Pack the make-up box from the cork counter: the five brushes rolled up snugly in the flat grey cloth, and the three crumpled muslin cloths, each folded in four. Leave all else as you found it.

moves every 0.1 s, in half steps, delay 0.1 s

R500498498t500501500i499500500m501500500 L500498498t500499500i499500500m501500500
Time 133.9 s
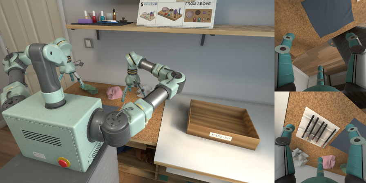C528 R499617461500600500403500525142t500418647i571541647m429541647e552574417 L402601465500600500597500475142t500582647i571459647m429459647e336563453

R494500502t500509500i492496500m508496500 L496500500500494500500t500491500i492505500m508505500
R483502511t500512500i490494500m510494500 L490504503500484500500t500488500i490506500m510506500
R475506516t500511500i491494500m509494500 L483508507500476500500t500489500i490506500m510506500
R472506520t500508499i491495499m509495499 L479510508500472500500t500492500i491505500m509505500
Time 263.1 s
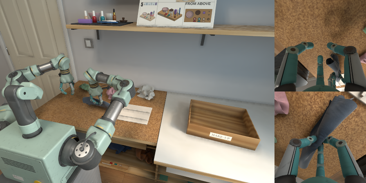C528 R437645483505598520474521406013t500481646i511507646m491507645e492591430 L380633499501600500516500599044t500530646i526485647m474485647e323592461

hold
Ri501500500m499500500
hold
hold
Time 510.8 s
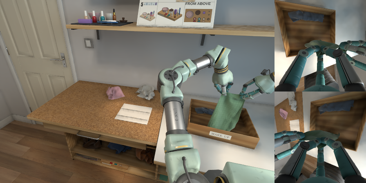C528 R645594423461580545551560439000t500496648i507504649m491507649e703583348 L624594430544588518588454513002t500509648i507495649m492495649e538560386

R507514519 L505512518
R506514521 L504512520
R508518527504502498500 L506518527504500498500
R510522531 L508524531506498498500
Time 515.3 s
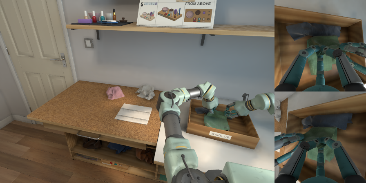C528 R650640447470574560553565446000t500496648i507504649m491507649e700615352 L629640455548580536584447507002t500509648i507495649m492495649e541590396

R490512471494498502500 L488512471492502501500
R490512473494498502500 L488510471492502501500
R490510473494498504500 L488510473492500501500
R490510475 L490508475494500502500
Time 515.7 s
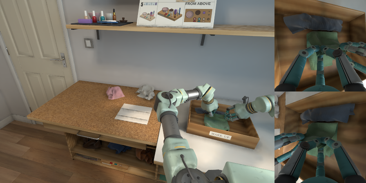C528 R648643442468576557553564444000t500496648i507504649m491507649e702616350 L627643449547582532585448508002t500509648i507495649m492495649e537591396

R493504481496500502500 L491504483
L497500490498502502500
hold
hold
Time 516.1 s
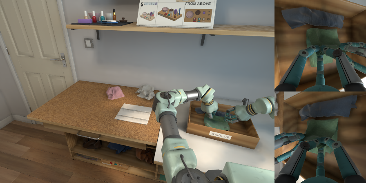C528 R647644440467577555552563443000t500496648i507504649m491507649e702617349 L626644447547583530585449509002t500509648i507495649m492495649e536591396

hold
R497504488498498502500 L495504488496500500500
R496512478494496504500 L492510477492502501500
R494518471490496505500 L490516469490502503500
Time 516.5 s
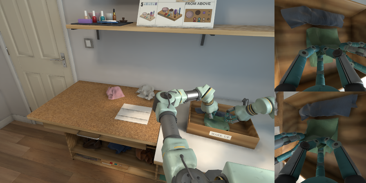C528 R647645439467577555552563443000t500496648i507504649m491507649e702617349 L626645447546584529586449509002t500509648i507495649m492495649e537591396

R492518471490496505500 L490516469488502503500
R492516471490496505500 L490516473488502503500
R492514473490496505500 L490516475488502503500
R494514477492498503500 L492514477490502503500
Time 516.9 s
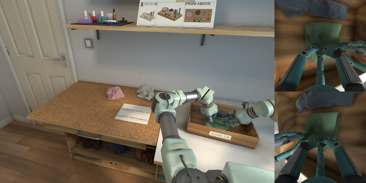C528 R645648434463579549552561440000t500496648i507504649m491507649e704619348 L625648442545586522587452512002t500509648i507495649m492495649e535592396

R494514479492498503500 L492514479492502503500
R496514480494498502500 L494514479492502501500
R495512482494498504500 L493514481494502502500
R495512482494498502500 L493512481494502502500
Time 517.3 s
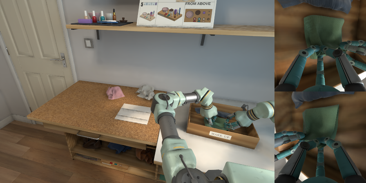C528 R644651430460580544551559438000t500496648i507504649m491507649e705621347 L624652438544588516588454514002t500509648i507495649m492495649e535593396

R495510484494498504500 L493510483494502502500
R495510486494498502500 L495508486494502502500
R497510488 L495508488494502502500
R499506492496500502500
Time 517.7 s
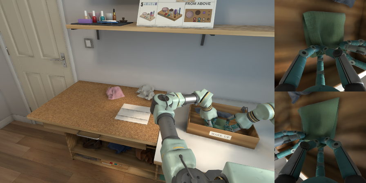C528 R644654428459581541551558437000t500496648i507504649m491507649e705622346 L623654436543589513588455514002t500509648i507495649m492495649e534594396

hold
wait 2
Ri482490488m519487488 Lt500484491i482511487
Rt500507495i489494492m512491491 Lt500491494i489507491m512507492
Rt500491499i503501496m499499496 Lt500504497i502500495m499499496
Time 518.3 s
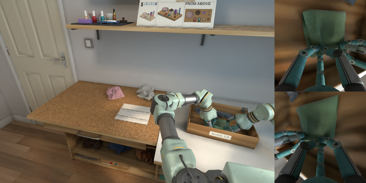C528 R644654428458581540551558436000t500496648i507504649m491507649e705622346 L623654435543590512588456514002t500509648i508495649m492495649e534595396

Rt500484499i512507498m490504497 Lt500513498i511494498m490494498
Ri514509500m489506499 Lt500514499i513493499m488492499
Rt500488500i511507501
Rt500494500 Li505497501m495497501
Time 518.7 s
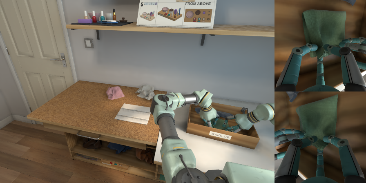C528 R644654428458582540551558436024t500481647i517510646m483510646e705622346 L623654435543590512588456515025t500521646i517490646m483490646e534595396

Rt500497500i501501500m499501500
Lt500500501
Lt500499500
Lt500499500
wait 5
R498496498
R498492498 L498494498
R498488496 L498488498
R500480496 L498478498
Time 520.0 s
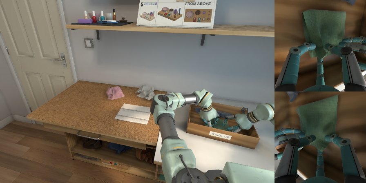C528 R644654428458582540551558436030t500477647i520512646m480512646e705622346 L623654435543590512588456514031t500523646i520488647m480488647e534594396

R500472496 L498470496
R502464496 L498464496
R502460496 L496462498
R502458496 L496458498
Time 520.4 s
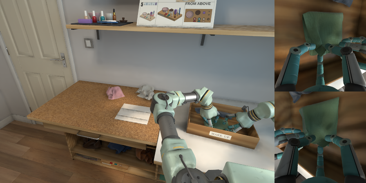C528 R644650427458581540551558436030t500477647i520512646m480512646e705620346 L622650435543590512588456514031t500523646i520488647m480488647e534592396

R502454498 L496454500
R502450498 L496446498
R504444496e495476508 L496442500
R504436496 L496436500
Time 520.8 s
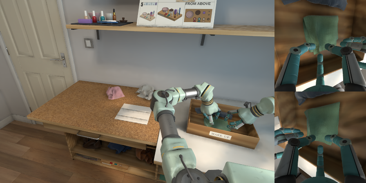C528 R644642427458581540551558436030t500477647i520512646m480512646e706614347 L622642435543590512588456515031t500523646i520488647m480488647e534586395

R504430496 L496430500
R504424496 L496424500
R504426496 L494424500
R504446496 L496446500
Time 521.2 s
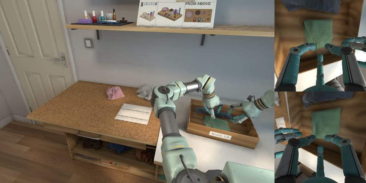C528 R645630427458581540551558436030t500477647i520512646m480512646e706606348 L621630436543590512588456514031t500523646i520488647m480488647e534580394

L496472498
L498492498
hold
hold
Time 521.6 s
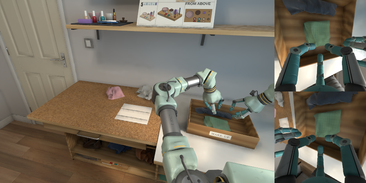C528 R646625427458582540551558436030t500477647i520512646m480512646e705604348 L621625436543590512588456514031t500523646i520488647m480488647e534578393

hold
hold
R498496498
R496496498
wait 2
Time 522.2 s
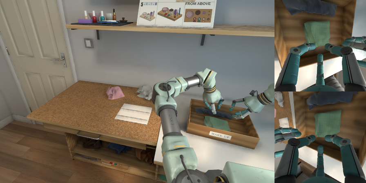C528 R646625427458581540551558436030t500477647i520512646m480512646e705604348 L621625436543590512588456514031t500523646i520488647m480488647e534578393

R498498498
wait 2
B500501500
B500505500
B500512500
B501518500
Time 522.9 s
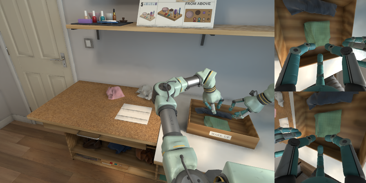C528 R645625427458581540551558436030t500477647i520512646m480512646e705604349 L621625436543590512589456514031t500523646i520488647m480488647e534578394

B501524500
B501530500
B501536499
B501541499
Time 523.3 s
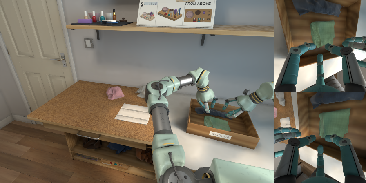C528 R634625430458581540551558436030t500477647i520512646m480512646e692604352 L609625439543590512589456514031t500523646i520488647m480488647e521578397

B501545499
B501550499
B501555499
B501560500
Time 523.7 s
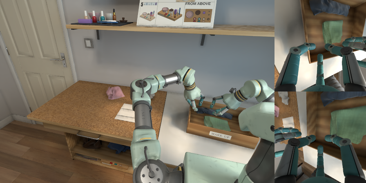C528 R616625435458581540550558436030t500477647i520512646m480512646e672604358 L591625444543590512589456514031t500523646i520488647m480488647e501578403

B502563500
B502566499
B502569499
B502572499
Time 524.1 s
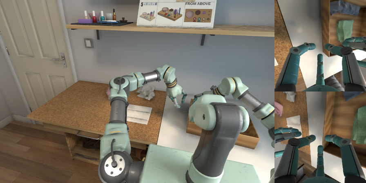C528 R593625442458581540550558436030t500477647i520512646m480512646e653604363 L569625451543590512589456514031t500523646i520488647m480488647e482578409

B502574499
B502575499
B501576499
B502576499
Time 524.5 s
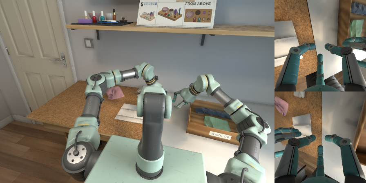C528 R564625450458581540550558435030t500477647i520512646m480512646e623604371 L540625460543590511589456514031t500523646i520488647m480488647e453578418

B502576499
B502576499
B501575499
B502573499
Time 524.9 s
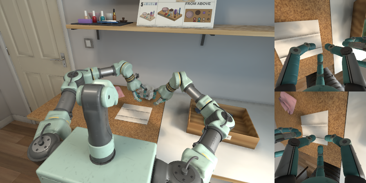C528 R534625459459581540550558435030t500477647i520512646m480512646e593604380 L509625469543590511589456513031t500523646i520488647m480488647e422578427

B502571500
B502569499
B501566499
B502562499
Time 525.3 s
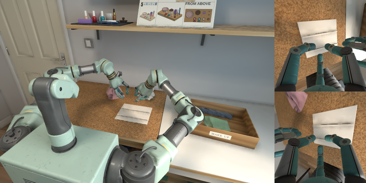C528 R502625469459582541550557435030t500477647i520512646m480512646e557604390 L477625478543589511589456513031t500523646i520488647m480488647e387578438

B502558500
B501554499
B501549499
B501544499
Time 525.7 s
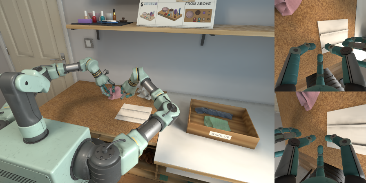C528 R481625475459582541550557435030t500477647i520512646m480512646e540604395 L457625484543589511589456513031t500523646i520488647m480488647e370578443

B501539500
B501534500
B501529500
B500523500
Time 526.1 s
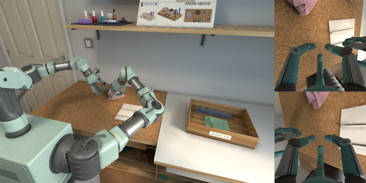C528 R465625480459582541550557435030t500477647i520512646m480512646e524604400 L441625489543589511589455513031t500523646i520488647m480488647e354578448

B500516500
B500510500
hold
hold
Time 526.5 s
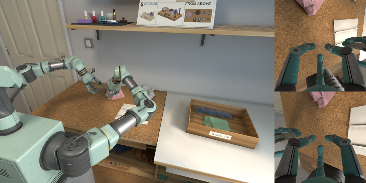C528 R458625482459582541550557435030t500477647i520512646m480512646e516604402 L433625491543589511589456513031t500523646i520488647m480488647e346578450

hold
hold
hold
hold
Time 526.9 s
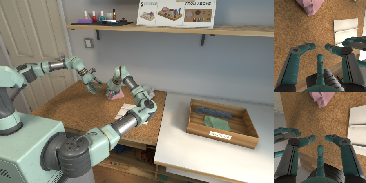C528 R458625482459581541549558435030t500477647i520512646m480512646e517604402 L434625491543590511589456513031t500523646i520488647m480488647e347578450

R503496490502502504500t500492500i507504500m493504500 L491502511512508499500t500509500i507496500m493496500
R509494481501506508500 L486506525522516496500t500516500i513492500m486493500
R514494475501508510500m494503500 L481510537531522494500
R512492475501508510500 L483510537533524494500
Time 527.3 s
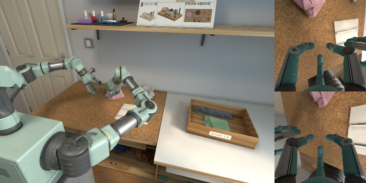C528 R459625481458580542548559435041t500471647i524514646m476514646e518605401 L433625493544589514589455507045t500531647i526485647m474485647e345578450

R512494475501508510500 L485510539535524495500m497498500
R512494475501508512500 L487512535535524495500
R514492475503510512500 L489514535535524493500
R512494475503508512500 L491514533535524493500
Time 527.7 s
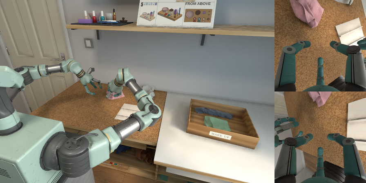C528 R461624476454577545539563433046t500469647i527516647m473516647e523609395 L430628501551582526586452482061t500539646i533480647m466481647e338584451

R512492475503508510500 L493514534535524495500
R512494475501508510500 L495514534533522494500
R512492475501508512500 L497516534533522494500
R512494475501508512500 L500516532533524492500
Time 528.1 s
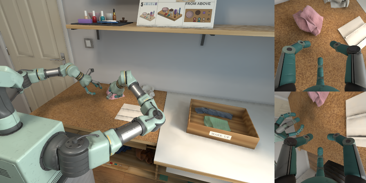C528 R463623473452573548532566432046t500469647i527516647m473516647e526612392 L429630507557575533581455463061t500539646i533480647m466481647e335588451

R512494475501508512500 L500518530535524495500
R512494475503508510500 L500516530535524495500
R512494475503510510500 L502518530535522495500
R512494475501508510500 L504518530535524493500
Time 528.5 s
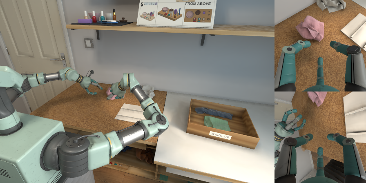C528 R466622468449569552523569431046t500469647i527516647m473516647e530616386 L430634514566565539572463441061t500539646i533480647m466481647e332597451

R512494475501508512500 L504518528535524493500
R512492477501508512500 L504518528533524492500
R512494475503508512500 L506518527533524494500
R512492475503508512500 L506520527533522494500
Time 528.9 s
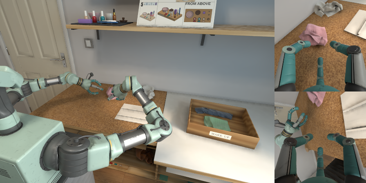C528 R468622464448565555514571431046t500469647i527516647m473516647e533619380 L431637520574554541560474425061t500539646i533480647m466481647e332606451

R512494475501508512500 L510520527524514496500
R512492475501508510500 L512524527
R512494475501508510500 L518524525504502498500
R512494475503508510500 L524528524
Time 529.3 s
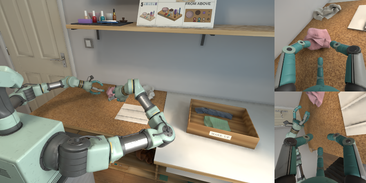C528 R470621461446561558507572431046t500469647i527516647m473516647e535621376 L433640524578547541554483417061t500539646i533480647m466481647e335612452

R512494475503510512500 L529526520
R512492475501508512500 L533526518
R510494475501508512500 L531520514
R510494477501508510500 L531514512
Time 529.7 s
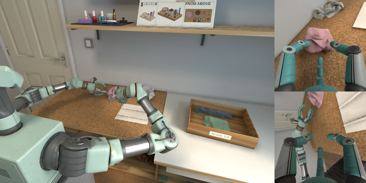C528 R473620456445556562497573432046t500469647i527516647m473516647e538624369 L438646529579547540553483417061t500539646i533480647m466481647e346617452

R505496484 L529508508
R503494490 L530504504
L520500501
hold
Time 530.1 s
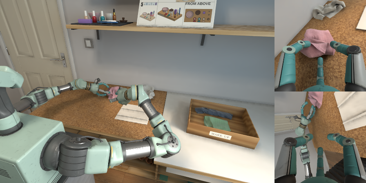C528 R474619454445553564492573433046t500469647i527516647m473516647e539625366 L443648531579547540553483417061t500539646i533480647m466481647e352618452

hold
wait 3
R498498500
L496494498
hold
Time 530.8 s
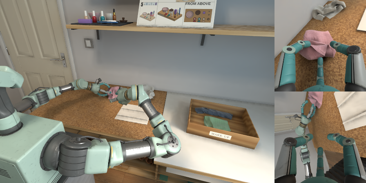C528 R474619454445553564492573433046t500469647i527516647m473516647e539625366 L445648531579547541553483417061t500539646i533480647m466481647e353618452

hold
hold
L508496497
L520496496
L533496492
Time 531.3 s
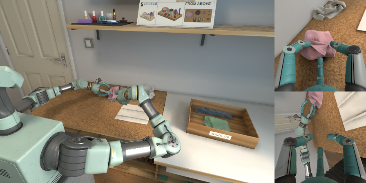C528 R474619454445553564492573433046t500469647i527516647m473516647e539625366 L445648531579547541553483417061t500539646i533480647m466481647e353617452

L535496491
L529496490
L521494492t500497500i498502500m503501500
L510492495i495503499m505503499
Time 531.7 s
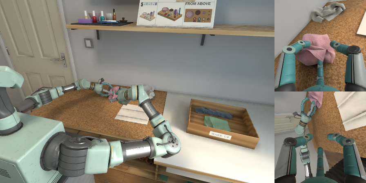C528 R474619454445553564492573433046t500469647i527516647m473516647e539625366 L451648531579547541553483417061t500539646i533480647m466481647e359617452

L502490496i497502500m503502500
L496492498i498501500m502501500
L494492498t500495499i494504498m506503498
L492494497t500495500i495503500m504503500
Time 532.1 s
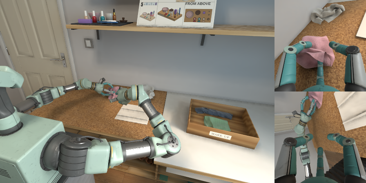C528 R474619454445553564492573433046t500469647i527516647m473516647e539625366 L452647531579547541553483417054t500536646i530483647m470483647e360616452

L492492497m504502500
L492494497t500496501i497502501m503502501
L492494495t500496500i496502500m504502500
L490496495t500495500i496502500m504502500
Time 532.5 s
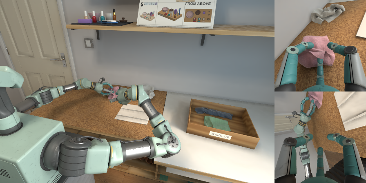C528 R474619454445553564492573433046t500469647i527516647m473516647e539625366 L451647531579547541553483417041t500530647i524486647m475486646e359616452

L490498495t500495500i496502500m504502500
L490498495t500495500i496502500m504502500
L490500495t500495500i496503500m504502500
L490500495t500495500i496503500m504502500
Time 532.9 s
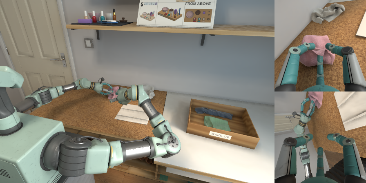C528 R474619454445553564492573433046t500469647i527516647m473516647e539625366 L450647531579547541553483417030t500523647i520488647m480488646e358616452

L490500495t500495500i496503500m504502500
L492500495t500495500i495502500m504503500
L492500495t500495500i495502500m504503500
L490500493t500495500i495502500m504503500
